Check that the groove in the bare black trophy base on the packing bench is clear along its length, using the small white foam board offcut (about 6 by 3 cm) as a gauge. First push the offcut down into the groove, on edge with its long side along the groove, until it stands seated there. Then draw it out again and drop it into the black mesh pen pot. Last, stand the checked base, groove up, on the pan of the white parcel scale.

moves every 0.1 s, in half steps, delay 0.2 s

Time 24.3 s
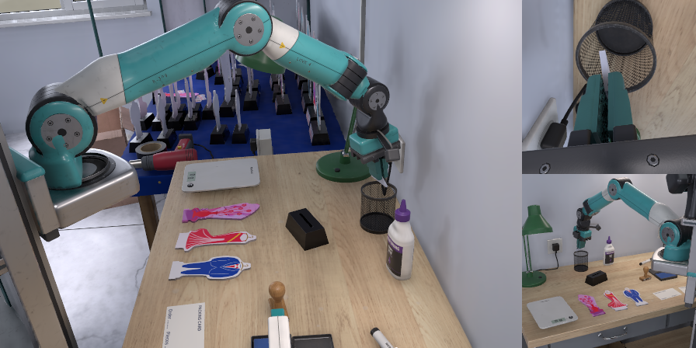C528 R557639496516599505408517465004e488545473

R499522497
R499536497
R501540498
R500538500
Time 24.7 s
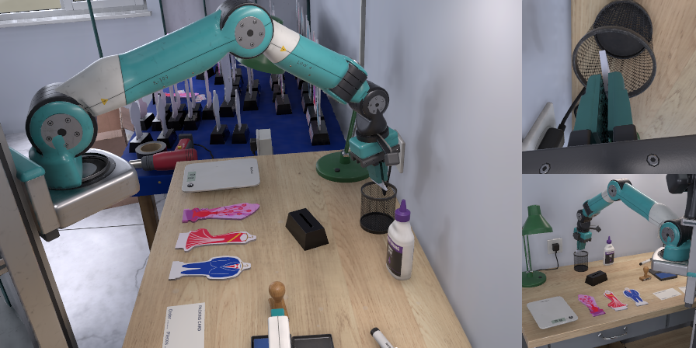C528 R557642496516599505408517465004e489546473

R500526500501500498511
R500514500
hold
hold
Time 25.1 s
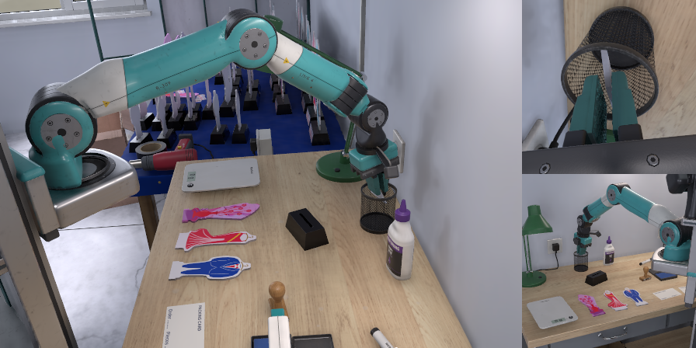C528 R558648496517598506408518465016e490551474

hold
hold
hold
hold
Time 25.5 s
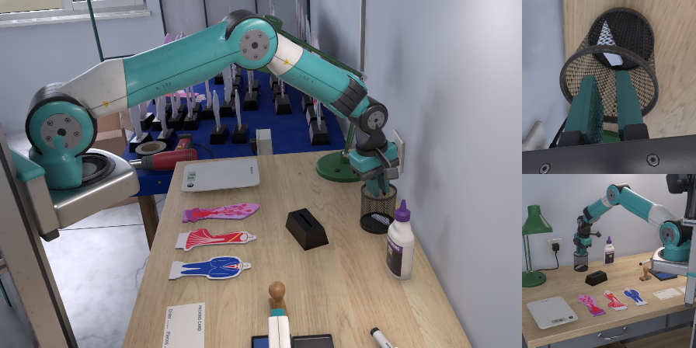C528 R557649496517598506408518465015e490552474

R500486500
R497470501
R487450498499500502500
R472444497498500504500
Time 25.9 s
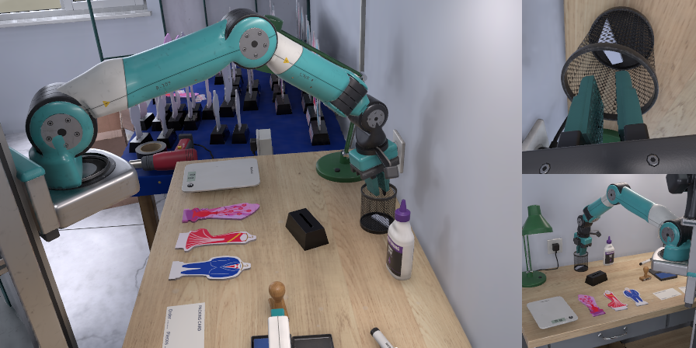C528 R557647496517598506408518465015e490551474

R441464493496500507500
R414496488497500510522
R404526485496500512500
R406540486496500512540
